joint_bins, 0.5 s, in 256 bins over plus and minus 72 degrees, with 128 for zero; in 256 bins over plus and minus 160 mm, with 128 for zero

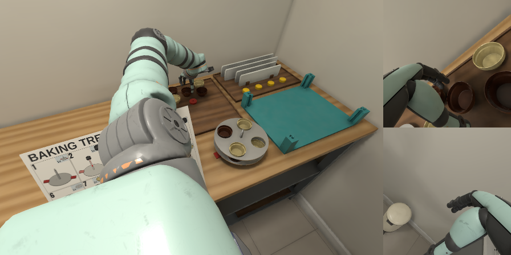R joints 6 90 26 92 -121 99 153, 402 -540 384, 0 0 -100, 100 0 0, 81, tips 13 -10 103, 18 89 104, 3 90 105. L joints 38 90 -81 61 -123 59 -94, 291 772 65, 0 0 -100, 20 -98 0, 68, tips 13 1 105, 18 -79 106, 3 -79 105. Torso joints 362. Base. Head 67 48. Camera 36 73 610, 24 61 -75, 92 -39 -3

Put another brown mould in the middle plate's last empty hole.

128 128 128 128 128 128 128 255 128 128 128 128 128 128 128 128 128 127 126 129 121 133 125 121 214 128 128 128 128 128 128 128 128 128 128 128 128 128 128 128
